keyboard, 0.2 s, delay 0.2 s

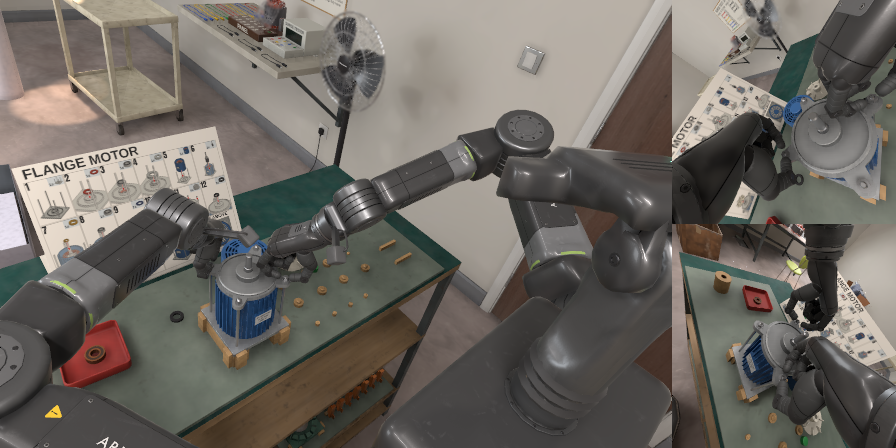R 8 620 585, 1 100 1, -99 1 16, 5, tips 17 32 106, 19 61 108, 6 44 72, -10 41 62, -22 39 57. L -135 619 594, 0 100 0, -8 0 -100, 6, tips 18 -32 106, 19 -62 108, 6 -43 69, -10 -41 61, -22 -39 55. Base. Camera 1664, 11 62 77, 99 -17 0

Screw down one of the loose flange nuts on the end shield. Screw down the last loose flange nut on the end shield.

R> a1 r1 s1 q14 middle 0 0 1 L> q14 x1 ring 0 -1 1
